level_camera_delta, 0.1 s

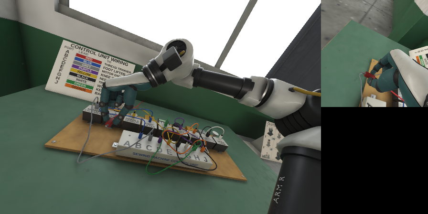R -71 178 237, -4 98 -21, -100 -4 5, 2, tips 16 34 125, 17 58 126, 7 45 64, -10 43 57, -21 41 52. Base. Head -52 10. Camera 372, 14 41 90, 94 -33 0

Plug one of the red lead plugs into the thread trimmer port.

R499499495500500500498t501508498i500492498m500500500r500500499l500501499 B500500500
